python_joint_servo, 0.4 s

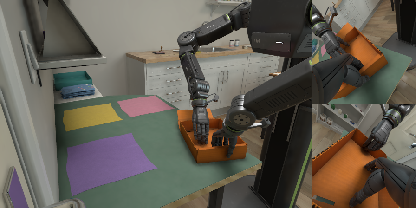R joints 67 21 -116 93 44 -24 26, 404 40 14, 1 0 -100, 30 96 0, 81, tips 12 -11 103, 18 89 104, 3 89 105, -10 90 103, -23 86 87. L joints 79 48 -126 100 -78 29 120, 391 191 26, 2 18 -98, 10 98 18, 5, tips 13 -33 103, 17 -50 105, 3 -51 104, -10 -51 101, -24 -50 92. Torso joints 799. Base. Camera 768 672 435, -24 -90 -37, -97 26 -1
right.servo_j([1.163, 0.374, -2.020, 1.627, 0.771, -0.420, 0.453])
right.gripper.move(0.081)
right.move_thumb(0.012, -0.011, 0.103)
right.move_index(0.018, 0.089, 0.104)
right.move_middle(0.003, 0.089, 0.105)
right.move_ring(-0.010, 0.090, 0.103)
right.move_little(-0.023, 0.086, 0.087)
left.servo_j([1.373, 0.845, -2.205, 1.740, -1.360, 0.510, 2.100])
left.gripper.move(0.005)
left.move_thumb(0.013, -0.033, 0.103)
left.move_index(0.017, -0.050, 0.105)
left.move_middle(0.003, -0.051, 0.104)
left.move_ring(-0.010, -0.051, 0.101)
left.move_little(-0.024, -0.050, 0.092)
torso.move(0.799)
base.move(0.000, 0.000, 0.000)

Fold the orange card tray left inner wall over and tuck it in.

right.servo_j([1.172, 0.351, -2.042, 1.602, 0.807, -0.426, 0.443])
right.gripper.move(0.080)
right.move_thumb(0.013, -0.011, 0.103)
right.move_index(0.017, 0.089, 0.105)
right.move_middle(0.002, 0.088, 0.107)
right.move_little(-0.024, 0.088, 0.086)
left.servo_j([1.359, 0.835, -2.199, 1.721, -1.351, 0.507, 2.089])
left.gripper.move(0.000)
left.move_thumb(0.017, -0.058, 0.090)
left.move_index(0.017, -0.036, 0.099)
left.move_middle(0.003, -0.045, 0.102)
left.move_ring(-0.011, -0.049, 0.100)
left.move_little(-0.024, -0.049, 0.092)
